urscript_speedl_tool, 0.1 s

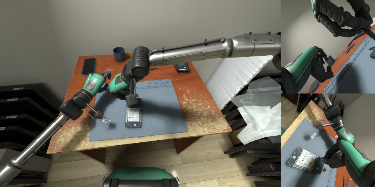R -65 409 288, 19 97 16, -98 17 14, 0, tips 15 36 125, 21 47 122, 4 52 123, -9 33 67, -19 34 62. L -161 435 407, 24 63 74, -37 76 -53, 11, tips 17 -29 106, 18 -65 108, 7 -44 74, -10 -40 66, -21 -39 60. Base. Head 0 44. Camera 1257, 0 80 60, 100 0 0

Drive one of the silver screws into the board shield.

speedl(in_tool([0.000, 0.000, 0.000, 0.00, 0.00, 0.00]), a=5) # right
rq_move(255) # right
set_thumb([0.000, 0.000, 0.000]) # right
set_index([0.000, 0.000, 0.000]) # right
set_middle([0.000, 0.000, 0.000]) # right
set_ring([0.000, 0.000, 0.000]) # right
set_little([0.000, 0.000, 0.000]) # right
speedl(in_tool([0.000, 0.000, 0.000, 0.00, 0.00, 0.00]), a=5) # left
rq_move(225) # left
set_thumb([0.000, 0.000, 0.000]) # left
set_index([0.000, 0.000, 0.000]) # left
set_middle([0.000, 0.000, 0.000]) # left
set_ring([0.000, 0.000, 0.000]) # left
set_little([0.000, 0.000, 0.000]) # left
set_base([0.000, 0.000, 0.00])
set_head([0.00, 0.00])
